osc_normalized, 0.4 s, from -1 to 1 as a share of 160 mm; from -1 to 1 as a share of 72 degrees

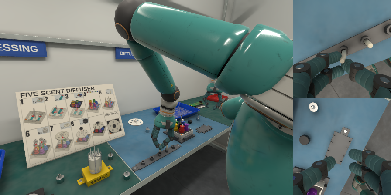R 395 -331 149, 0 1 -100, -91 -42 0, 19, tips 0 -19 146, 12 18 147, -12 18 147. L 373 118 63, 5 6 -100, -50 -86 -8, 0, tips 0 8 145, 12 -9 147, -12 -4 145. Base. Camera 2 522 436, 74 -61 -28, -63 -78 5

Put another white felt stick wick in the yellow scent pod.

[0.000, 0.000, 0.000, 0.000, 0.000, 0.000, 0.69, 0.000, 0.000, 0.000, 0.000, 0.000, 0.000, 0.000, 0.000, 0.000, 0.140, -0.336, 0.288, 0.006, -0.003, 0.344, 0.99, 0.000, 0.000, 0.000, 0.000, 0.000, 0.000, 0.000, 0.000, 0.000, 0.000, 0.000, 0.000]
